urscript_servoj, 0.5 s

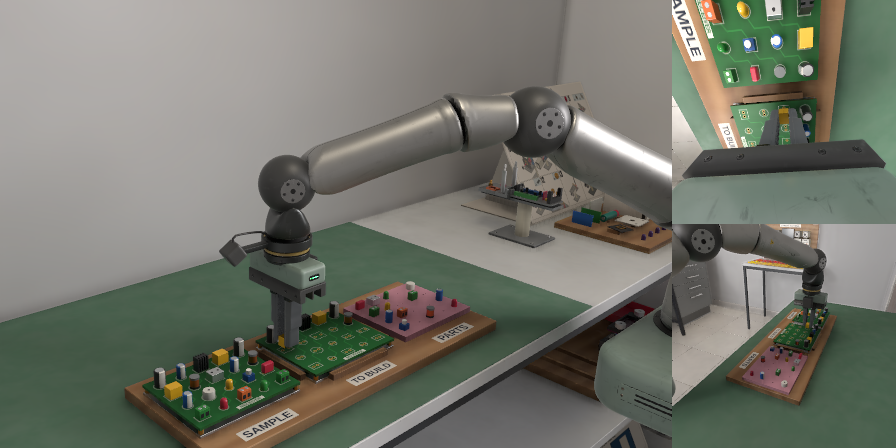R joints -53 57 11 52 -9 72 -29, 415 580 907, 0 0 -100, 100 0 0, 13. Torso joints 477. Camera -306 1200 1397, 67 -67 -32, -70 -72 3
servoj([-0.9180, 0.9883, 0.1867, 0.9070, -0.1651, 1.2586, -0.4981])
rq_move(225)
set_torso([0.477])

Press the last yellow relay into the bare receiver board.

servoj([-0.9184, 1.0050, 0.1856, 0.9110, -0.1670, 1.2397, -0.4970])
rq_move(254)
